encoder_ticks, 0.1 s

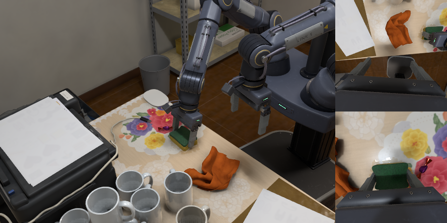R joints -19 60 3 75 -34 45 35, 590 -8 21, 20 3 -98, 13 -99 0, 79. L joints -13 25 -6 83 -18 75 13, 496 209 221, 0 0 -100, 0 -100 0, 110. Torso joints 427. Camera 1045 776 893, -35 -69 -64, -86 50 -6
1833,2734,2078,2897,1661,2561,2445,79,1895,2336,1975,2997,1845,2900,2193,110,427

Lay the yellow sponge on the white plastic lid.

1834,2734,2077,2894,1660,2562,2445,78,1895,2336,1975,2997,1846,2900,2193,110,427
